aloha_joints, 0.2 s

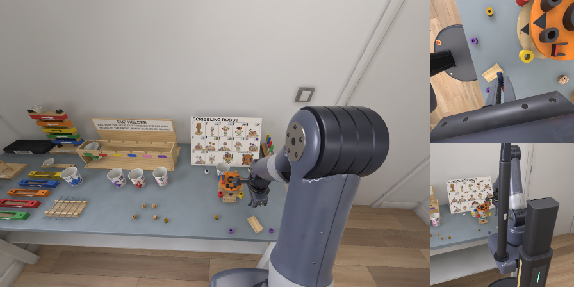R joints -2 29 112 -1 39 -97, 402 11 879, 1 -1 -100, 98 17 0, 9. Torso joints 493. Base. Camera 25 157 1528, 76 3 -65, 5 -100 0
[-0.036, 0.505, 1.948, -0.014, 0.682, -1.698, 0.08, 0.493, 0.000, 0.000, 0.000]

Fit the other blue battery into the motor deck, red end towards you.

[-0.061, 0.475, 1.878, -0.015, 0.786, -1.394, 0.00, 0.493, 0.000, 0.000, 0.000]
